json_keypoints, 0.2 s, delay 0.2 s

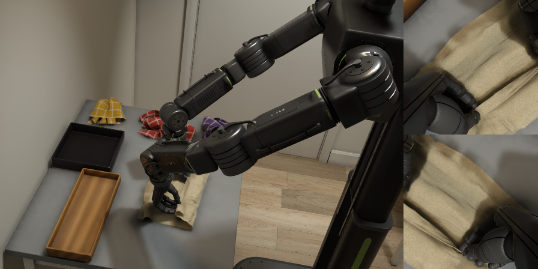R 433 -31 31, -73 16 -66, 67 -4 -74, 0, tips 11 42 103, 17 45 106, 3 41 104, -11 41 102, -23 42 92. L 436 97 34, -75 -5 -66, -66 4 75, 0, tips 15 -41 101, 19 -51 106, 3 -44 103, -11 -44 102, -23 -46 92. Base. Camera 336 1093 1111, 5 -78 -63, -98 -15 11
{"right": {"points": [521.2, -49.8, 110.6, 426.8, -30.4, 38.4, 440.2, -31.3, 23.5], "thumb": [10.9, 42.5, 103.4], "index": [17.5, 44.6, 106.0], "middle": [3.4, 41.2, 104.2], "ring": [-10.5, 40.7, 102.1], "little": [-23.4, 41.7, 92.1]}, "left": {"points": [526.1, 103.7, 112.9, 429.5, 97.4, 41.3, 442.7, 96.7, 26.3], "thumb": [14.7, -40.7, 101.0], "index": [18.8, -50.5, 105.6], "middle": [3.3, -43.7, 103.2], "ring": [-10.5, -44.2, 101.8], "little": [-22.9, -45.6, 91.5]}, "base": [0.0, 0.0, 0.000]}

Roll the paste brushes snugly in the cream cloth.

{"right": {"points": [521.1, -49.9, 110.6, 423.3, -30.3, 42.1, 443.3, -31.6, 19.8], "thumb": [13.8, 25.5, 104.9], "index": [17.1, 49.8, 105.3], "middle": [3.2, 47.9, 105.3], "ring": [-10.5, 48.9, 102.1], "little": [-22.9, 49.2, 92.1]}, "left": {"points": [526.1, 103.7, 112.9, 427.1, 97.7, 44.0, 445.2, 96.6, 23.6], "thumb": [12.0, -29.0, 105.1], "index": [17.7, -47.2, 105.5], "middle": [3.3, -48.7, 105.2], "ring": [-10.5, -48.3, 101.9], "little": [-22.9, -50.6, 91.5]}, "base": [0.0, 0.1, 0.000]}
